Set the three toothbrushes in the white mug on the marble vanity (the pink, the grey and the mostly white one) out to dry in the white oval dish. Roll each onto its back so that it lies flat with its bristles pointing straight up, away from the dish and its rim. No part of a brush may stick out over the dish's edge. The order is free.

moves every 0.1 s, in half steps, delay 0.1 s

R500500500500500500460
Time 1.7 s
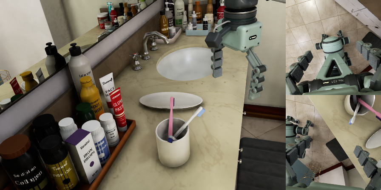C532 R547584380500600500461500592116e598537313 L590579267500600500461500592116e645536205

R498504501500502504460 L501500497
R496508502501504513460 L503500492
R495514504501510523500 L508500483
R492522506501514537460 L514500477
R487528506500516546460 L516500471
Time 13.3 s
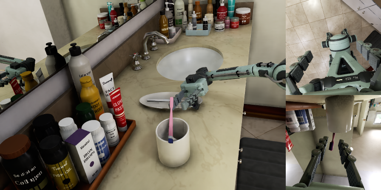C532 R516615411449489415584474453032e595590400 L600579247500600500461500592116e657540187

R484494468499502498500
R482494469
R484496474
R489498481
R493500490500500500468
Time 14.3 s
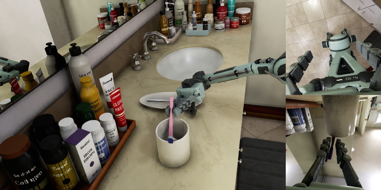C532 R511613402448489415584473452012e591582395 L600579247500600500461500592116e657540187

hold
hold
hold
R501492508
R505480515
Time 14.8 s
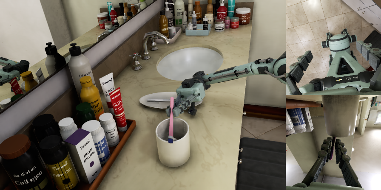C532 R511613402448489415584473453011e591582395 L600579247500600500461500592116e657540187

R507462527
R508446534500500500500
R507430532
R505418526
R503414516498500496500
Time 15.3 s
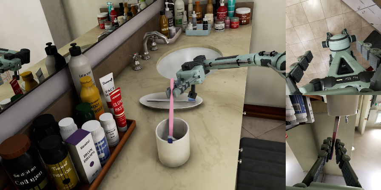C532 R513599410448490415584473452011e594581397 L600579247500600500461500592116e657540187

R502420510496502491500
R504446514492504477500
R503476518487508460500
R504506524481512445500
R505524526478516438500
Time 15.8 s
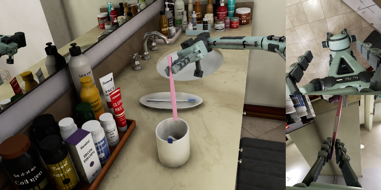C532 R514585415443497418572450452011e598574397 L600579247500600500461500592116e656540187

R508532529476520434500
R508532529474522435500
R506532528472526436500
R506532528471528438500
R508532529470530441500
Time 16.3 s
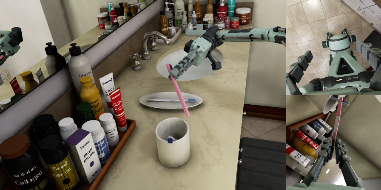C532 R516593423431518430516409461011e599566393 L600579247500600500461500592116e656540187

R508532529470534441500
R506532530469536444500
R506532530468540446500
R506534530467544449500
R508532529466546451500
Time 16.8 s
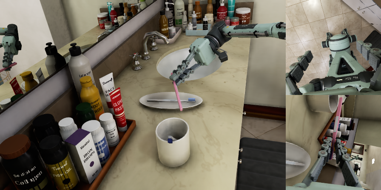C532 R518602431425539447456410495011e597561388 L600579247500600500461500592116e656540187

R508530529465548454500
R508532529466550456500
R508532529466552460500
R508532529465554465500
R509532531466558467500
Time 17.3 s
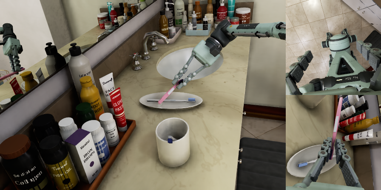C532 R520611440424557468435442549011e593558381 L600579247500600500461500592116e657540187

R509530531467560469500
R508530529468562472500
R508532529468562477500
R509532531470564480500
R509530531471566482500
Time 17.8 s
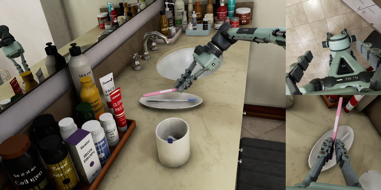C532 R523620448429570491468479592011e587559374 L600579247500600500461500592116e657540187

R507528527472564486500
R507526525476558491500
R506520519484544494500
R503512512490528498500
R502506506495514498500
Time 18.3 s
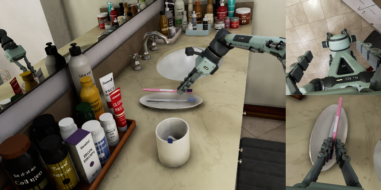C532 R525627455438577510518501598011e581562368 L600579247500600500461500592116e657540187

R501502502
hold
hold
R500504500489500500500
R499508503476500500500
